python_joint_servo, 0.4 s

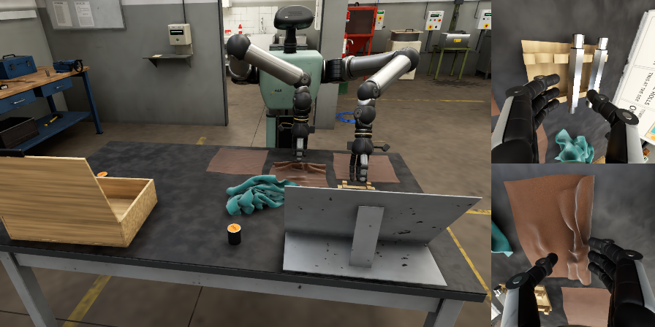R joints 120 2 -116 108 -60 13 20, 463 31 71, 14 -1 -99, -98 11 -14, 47, tips 0 -34 145, 23 31 146, 0 31 147, -23 31 146. L joints 113 41 -121 99 -54 -6 -39, 665 234 79, 44 -5 -89, 89 -9 45, 42, tips 0 31 145, 23 -29 147, 0 -29 147, -23 -29 146. Torso joints 690. Base. Camera 1679 -106 666, -88 -7 -46, -6 100 -3
right.servo_j([2.089, 0.042, -2.026, 1.888, -1.052, 0.232, 0.356])
right.gripper.move(0.047)
right.move_thumb(0.000, -0.034, 0.145)
right.move_index(0.023, 0.031, 0.146)
right.move_middle(0.000, 0.031, 0.147)
right.move_ring(-0.023, 0.031, 0.146)
left.servo_j([1.972, 0.715, -2.119, 1.724, -0.950, -0.104, -0.681])
left.gripper.move(0.042)
left.move_thumb(0.000, 0.031, 0.145)
left.move_index(0.023, -0.029, 0.147)
left.move_middle(0.000, -0.029, 0.147)
left.move_ring(-0.023, -0.029, 0.146)
torso.move(0.690)
base.move(0.000, 0.000, 0.000)

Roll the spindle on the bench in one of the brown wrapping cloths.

right.servo_j([2.046, 0.023, -2.041, 1.910, -1.043, 0.163, 0.400])
right.gripper.move(0.039)
right.move_thumb(0.000, -0.032, 0.145)
right.move_index(0.023, 0.030, 0.147)
right.move_middle(0.000, 0.030, 0.147)
right.move_ring(-0.023, 0.030, 0.147)
